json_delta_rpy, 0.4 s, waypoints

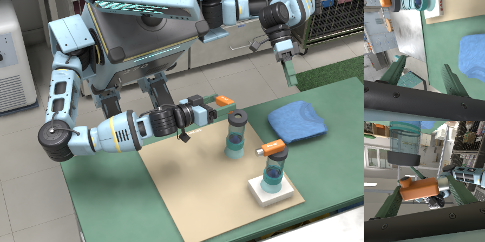R 484 75 209, -7 99 -12, -93 -11 -35, 83. L 538 281 249, 76 -10 -65, -56 40 -72, 68. Base. Camera 1535 -617 1446, -61 32 -73, 46 89 1

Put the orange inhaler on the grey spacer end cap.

{"right": {"position": {"x": 13.3, "y": 16.7, "z": 5.7}, "rotation": {"roll": 5.5, "pitch": 20.6, "yaw": -0.2}, "grip": 0.73}, "left": {"position": {"x": 0.1, "y": -0.1, "z": -0.4}}, "base": {"forward": 0.1, "left": -0.1, "turn_left": 0.0}}
